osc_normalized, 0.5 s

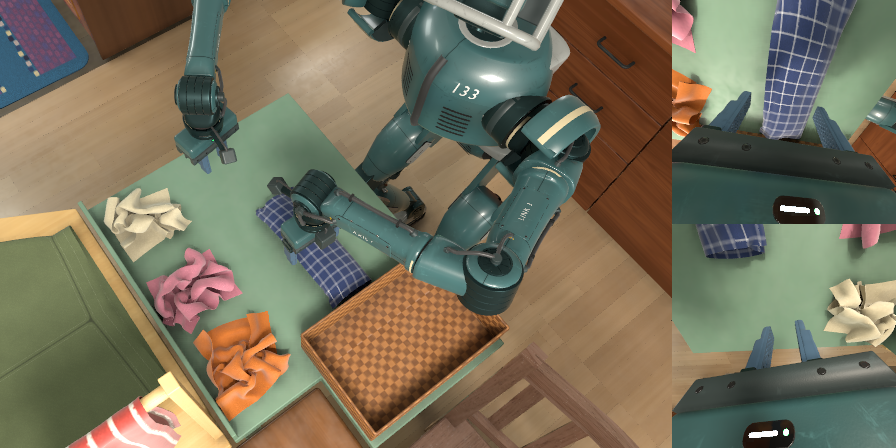R 498 -187 111, 0 0 -100, 99 17 0, 31. L 441 59 83, 0 0 -100, -100 0 0, 87. Base. Camera 734 437 1212, -28 -31 -91, -79 61 4

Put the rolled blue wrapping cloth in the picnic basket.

[0.057, -0.169, 0.054, -0.009, 0.000, 0.250, 0.43, -0.132, -0.119, -0.133, 0.006, 0.010, 0.005, -0.75, 0.000, 0.000, 0.000]
